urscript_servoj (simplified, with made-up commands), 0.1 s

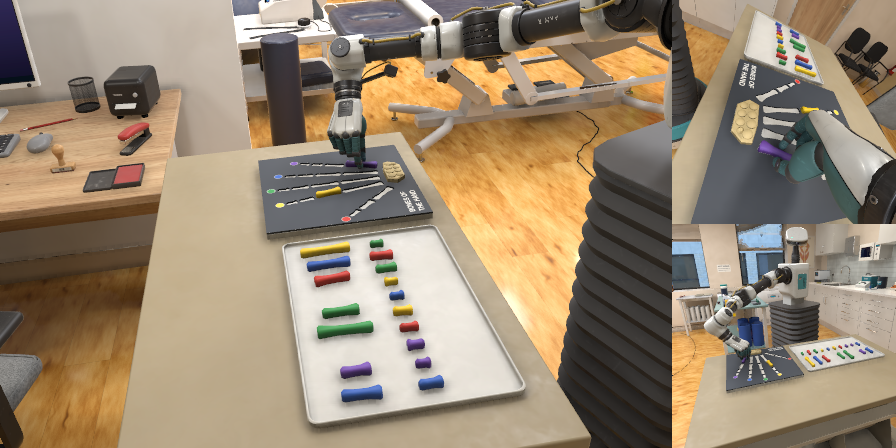R joints 13 69 52 106 -89 -81, 310 -622 832, -12 12 -99, 69 73 0, 6, tips 15 32 124, 16 62 125, 7 45 63, -10 43 56, -22 42 51. Torso joints 320. Base. Camera 957 502 1458, -39 -76 -52, -87 48 -6
servoj([0.2207, 1.2113, 0.9103, 1.8428, -1.5516, -1.4075])
rq_move(239)
set_thumb([0.015, 0.032, 0.124])
set_index([0.016, 0.062, 0.125])
set_middle([0.007, 0.045, 0.063])
set_ring([-0.010, 0.043, 0.056])
set_little([-0.022, 0.042, 0.051])
set_torso([0.320])
set_base([0.000, 0.000, 0.0000])

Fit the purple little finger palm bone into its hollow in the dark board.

servoj([0.2228, 1.2111, 0.9086, 1.8415, -1.5531, -1.4079])
rq_move(230)
set_thumb([0.015, 0.029, 0.124])
set_index([0.016, 0.063, 0.125])
set_ring([-0.011, 0.044, 0.056])
set_little([-0.021, 0.041, 0.051])
